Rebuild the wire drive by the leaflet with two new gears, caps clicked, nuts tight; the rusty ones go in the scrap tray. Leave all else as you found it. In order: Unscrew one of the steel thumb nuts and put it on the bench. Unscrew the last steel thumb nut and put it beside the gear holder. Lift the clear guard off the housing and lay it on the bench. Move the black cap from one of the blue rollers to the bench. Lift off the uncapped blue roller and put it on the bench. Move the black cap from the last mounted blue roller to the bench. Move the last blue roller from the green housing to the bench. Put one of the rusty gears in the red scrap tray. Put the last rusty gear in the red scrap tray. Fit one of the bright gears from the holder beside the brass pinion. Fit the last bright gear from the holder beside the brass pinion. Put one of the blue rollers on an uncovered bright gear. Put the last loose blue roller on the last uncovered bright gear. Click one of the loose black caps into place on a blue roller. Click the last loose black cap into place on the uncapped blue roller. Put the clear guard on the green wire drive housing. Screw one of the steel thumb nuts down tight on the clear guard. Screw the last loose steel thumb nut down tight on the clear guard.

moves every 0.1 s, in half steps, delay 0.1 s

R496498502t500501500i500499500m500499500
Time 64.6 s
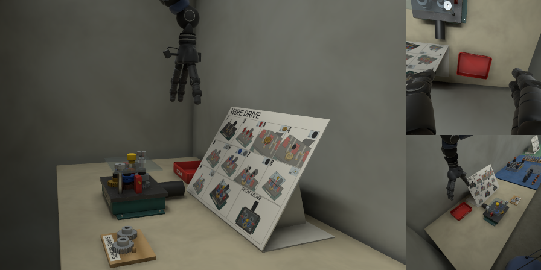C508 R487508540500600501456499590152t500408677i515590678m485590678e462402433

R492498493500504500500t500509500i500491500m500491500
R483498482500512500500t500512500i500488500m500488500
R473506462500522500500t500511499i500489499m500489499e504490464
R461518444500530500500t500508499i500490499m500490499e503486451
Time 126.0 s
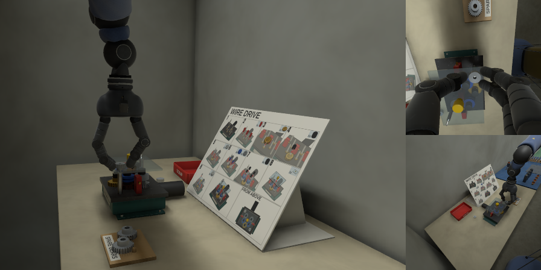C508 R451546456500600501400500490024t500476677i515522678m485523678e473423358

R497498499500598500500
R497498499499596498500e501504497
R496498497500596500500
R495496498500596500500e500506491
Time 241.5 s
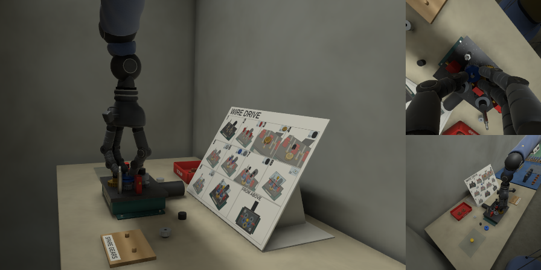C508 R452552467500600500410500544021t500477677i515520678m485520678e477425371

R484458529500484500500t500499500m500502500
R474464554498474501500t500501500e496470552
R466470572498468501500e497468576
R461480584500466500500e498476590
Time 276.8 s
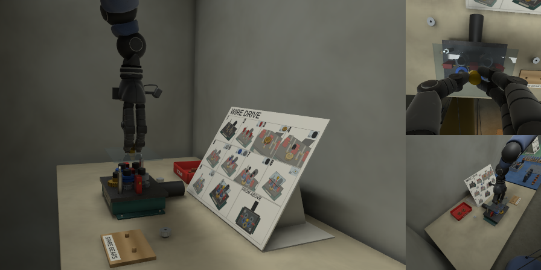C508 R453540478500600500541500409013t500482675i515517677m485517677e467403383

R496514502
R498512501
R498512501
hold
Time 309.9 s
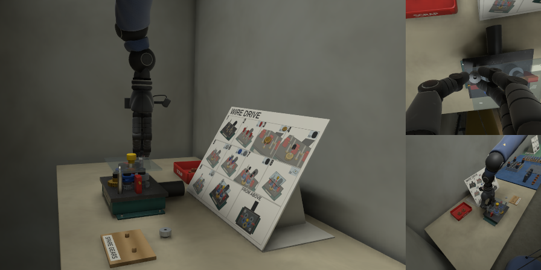C508 R456546499500600500502500400014t500481676i515518678m485517678e472409404

R500498500500600500500
R500496500500600500500e511520492
R499498498499602498500
R499498498499600498500
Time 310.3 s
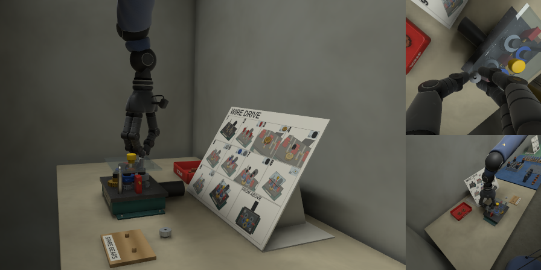C508 R457546499500600500434500425014t500481676i515518678m485517678e474413403

R499498498499600498500e513522491
R499496498500602500500
R496496497500602500500e510518493
R496498497499598498500
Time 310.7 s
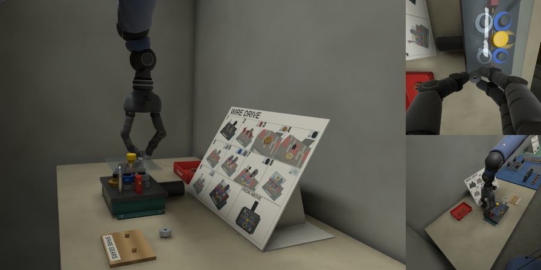C508 R457546498499600500401500488014t500481676i515518678m485517678e477418401

R496496497499598498500
R495496498500596500500e509520491
R495498498500596500500
R495496498500596500500e509518495
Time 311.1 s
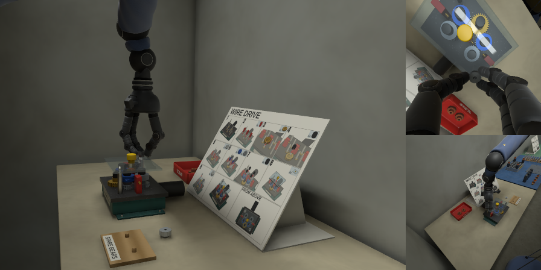C508 R457546498500600500417500556014t500481676i515518678m485517678e478421399

R495498498500598500500
R494498501499596498500e510518497
R494496501499596498500
R494496501500596500500e507516496
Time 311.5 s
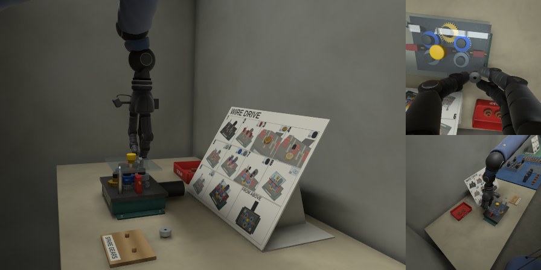C508 R456546498500600500473500596014t500481676i515518678m485517678e480424399

R494498501500596500500
R494496501500598500500t500509497i500494498m500494498e507518496
R495496503500598500500t500503499i500498499m500498499
R495498503500596500500t500499500i500501500m500501500e507518496
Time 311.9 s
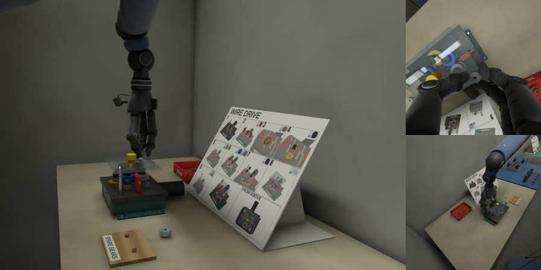C508 R456546498500600500542500591015t500481677i515518678m485518678e482427399

R495498503500566500500t500498500i500502500m500502500e502504499
R496496502500524500500t500497500i500503500m500503500e494486501
R498498501500474500500i500503500e484466504
R499498498500436500500i500501500
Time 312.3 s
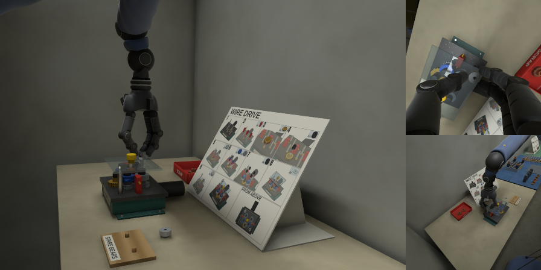C508 R456546498500600500565500576020t500478677i515520678m485520678e481426399

R498496501500416500500m500502500e490478498
R500498500500408500500i500501500m500501500
R500498500500404500500e493486499
R500498500500406500500
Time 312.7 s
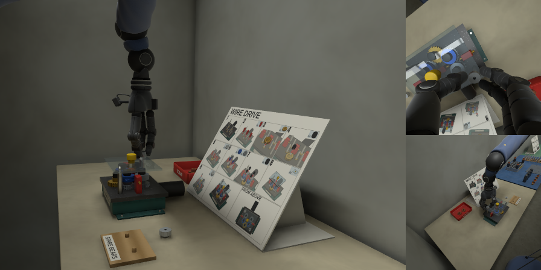C508 R456546498500600500499500600023t500477677i515522678m485522678e478420400

R498496501500408500500t500499500e503504496
R499496503500406500500
R501498502500406500500
R499498503500404500500e494488501
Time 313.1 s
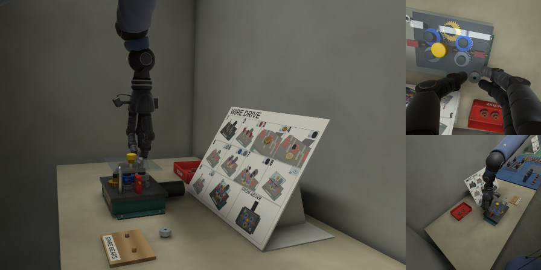C508 R457546498500600500436500577024t500476677i515522678m485522678e478419400

R499498503500402500500
R499496503500404500500e491484505
R497498504500402500500
R497498504500400500500e491484505
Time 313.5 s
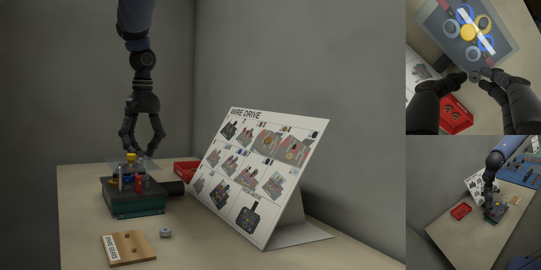C508 R457546498500600500401500516024t500476677i515522678m485522678e476415401

R497498504500400500500
R497496504500398500500e489482506
R496496502500400500500
R495496503500398500500e489484506
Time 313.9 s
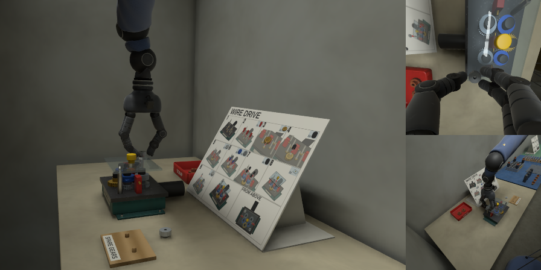C508 R457546499500600500416500446024t500476677i515522678m485522678e473411403

R495498503500400500500
R496498502500400500500e489482506
R494498501500398500500
R494498501500398500500e489482508
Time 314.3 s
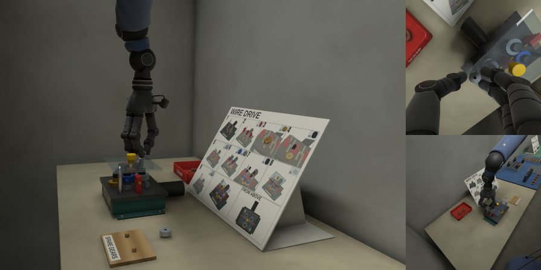C508 R456546499500600500475500403024t500476677i515522678m485522678e471407405

R494496501500400500500
R496496500500400500500e488482504
R495498498500400500500
R496498500501398502500e488482507
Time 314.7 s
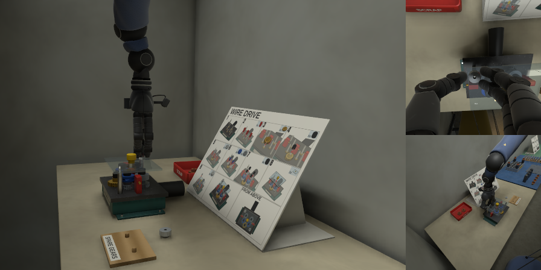C508 R456546499500600500546500411024t500476677i515522678m485522678e468403407

R497496499500400500500
R497496499500400500500
R496498497500400500500e487484505
R497498499500400500500
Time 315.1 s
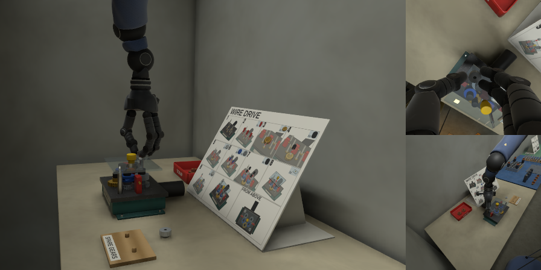C508 R455546499500600500594500466024t500476677i515522678m485522678e464398408

R497496499500400500500e484482508
R497498499498406501500t500506500i500496500m500495500
R497496499500436500500
R497498499500468500500t500506500i500496500m500495500
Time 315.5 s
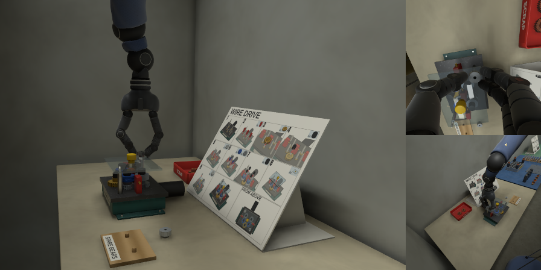C508 R455546498500600500596500528018t500480677i515520678m485519678e461395410

R497498499500488500500t500500499i500496500m500500499
Rt500505498i500497499m500496498
Rt500510496i500494498m500493497
Ri500495498m500493498
R498498501500502500500
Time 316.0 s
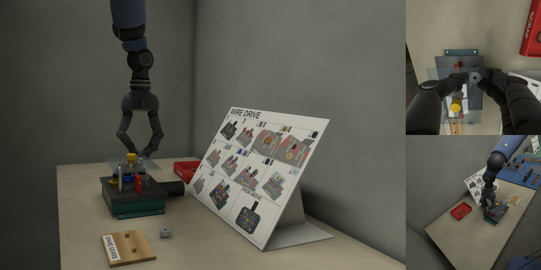C508 R455546498500600500595500533015t500481677i515518678m485518678e461395410

R498498501500512500500
R498498501500528500500
R496498502500558500500e534544479
R497496504500586500500i500495498m500493498
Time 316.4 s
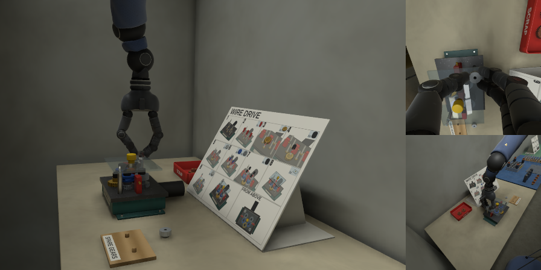C508 R455546498500600500598500518015t500481677i515518678m485518678e464398408

R499498503500600500500
R499498503499602498500t500510496i500494498m500491497
R497498504499602498500t500512495i500493498e518524495
R499496503499600498500
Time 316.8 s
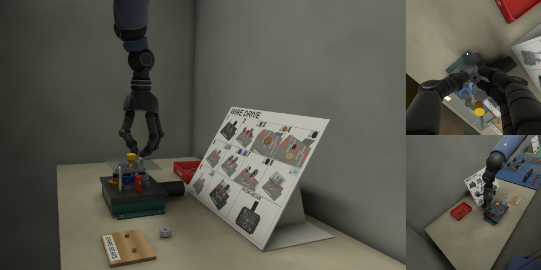C508 R455546499500600500586500449015t500481677i515518677m485518678e469405406

R499498503500602500500m500491497e516522492
R498498501500602500500
R498496501499602498500
R500498500499602498500e514522492
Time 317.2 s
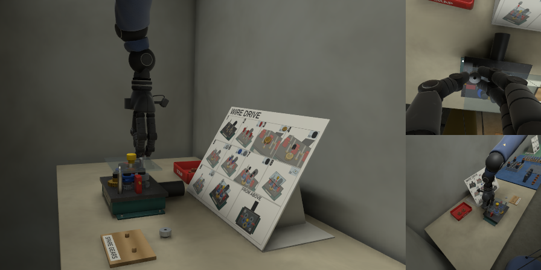C508 R456546499499600500529500404014t500481676i515518678m485518678e472409404

R498498501500600500500
R500498500500600500500e513522491
R500498500499602498500
R497498499499602498500
